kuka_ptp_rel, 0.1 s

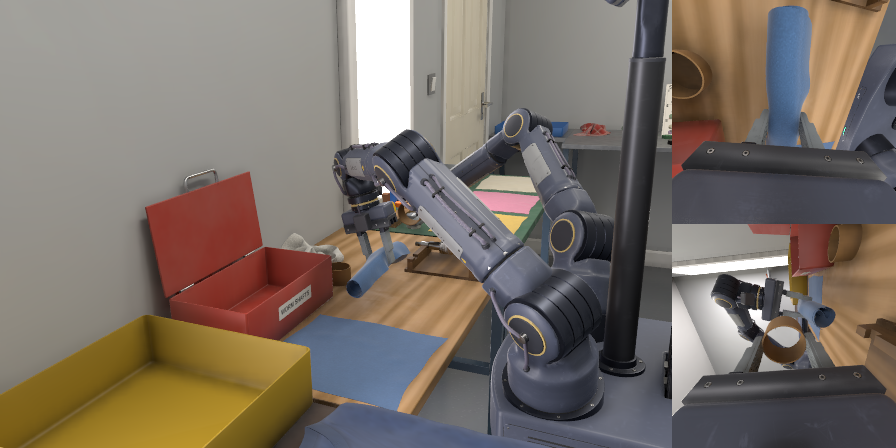R joints 42 42 9 76 50 106 -38, 468 -294 153, 0 100 0, 0 0 -100, 58. L joints -27 60 17 56 -20 91 -44, 473 -93 90, -27 0 -96, -96 0 27, 39. Torso joints 421. Camera -61 1112 560, 45 -85 -28, -89 -46 -4

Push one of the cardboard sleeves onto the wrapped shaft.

R: PTP_REL {A1 -0.06, A2 -0.54, A3 0.03, A4 1.61, A5 -0.10, A6 -0.78, A7 -0.79}
R: GRIP(56.5)
L: PTP_REL {A1 0.57, A2 0.29, A3 0.37, A4 -1.01, A5 1.12, A6 2.43, A7 -0.34}
L: GRIP(29.8)
